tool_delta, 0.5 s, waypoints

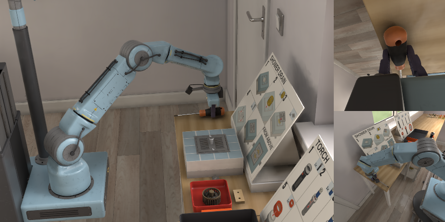R 126 1057 1871, 0 100 1, 4 1 -100, 33. Base. Camera 1078, -3 49 87, 100 5 0

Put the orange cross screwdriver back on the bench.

R501500506500500500513 B500500500
